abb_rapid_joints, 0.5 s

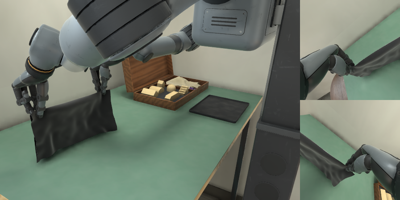R joints 44 20 -77 106 9 -93 90, 464 87 938, 0 -1 -100, 100 -2 0, 0, tips 16 41 125, 24 53 126, 6 51 126, -14 43 56. L joints -12 76 -20 126 29 -46 53, 471 341 940, -1 -1 -100, -100 1 1, 0, tips 16 -37 124, 24 -52 125, 6 -49 124, -14 -43 56. Torso joints 759. Base. Camera -128 745 1224, 48 -81 -34, -85 -52 4
T_ROB_R: MoveAbsJ [43.9,19.8,-76.9,106.1,9.1,-92.6,90.0], vmax, fine, tool0;
T_ROB_R: g_MoveTo 0.0;
T_ROB_R: Set_thumb [16.2,40.7,124.9];
T_ROB_R: Set_index [24.0,52.7,125.6];
T_ROB_R: Set_middle [5.6,50.7,125.6];
T_ROB_R: Set_ring [-13.6,42.8,56.1];
T_ROB_L: MoveAbsJ [-12.4,75.7,-20.4,125.8,29.4,-46.5,52.9], vmax, fine, tool0;
T_ROB_L: g_MoveTo 0.0;
T_ROB_L: Set_thumb [15.9,-36.9,124.5];
T_ROB_L: Set_index [23.9,-51.6,125.3];
T_ROB_L: Set_middle [5.6,-49.1,124.4];
T_ROB_L: Set_ring [-13.5,-42.7,56.3];
Set_torso [759.2];
Set_base [0.0,0.0,0.0];

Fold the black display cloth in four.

T_ROB_R: MoveAbsJ [44.9,23.0,-72.2,110.4,12.1,-94.8,86.3], vmax, fine, tool0;
T_ROB_R: Set_thumb [21.3,74.8,109.1];
T_ROB_R: Set_index [22.9,34.4,117.8];
T_ROB_R: Set_middle [5.6,34.6,116.3];
T_ROB_R: Set_ring [-13.4,42.4,56.1];
T_ROB_L: MoveAbsJ [-6.4,76.5,-20.7,128.5,33.5,-52.5,53.5], vmax, fine, tool0;
T_ROB_L: Set_thumb [21.0,-69.6,109.7];
T_ROB_L: Set_index [22.8,-33.0,117.1];
T_ROB_L: Set_middle [5.6,-35.9,116.2];
T_ROB_L: Set_ring [-13.4,-42.2,56.3];
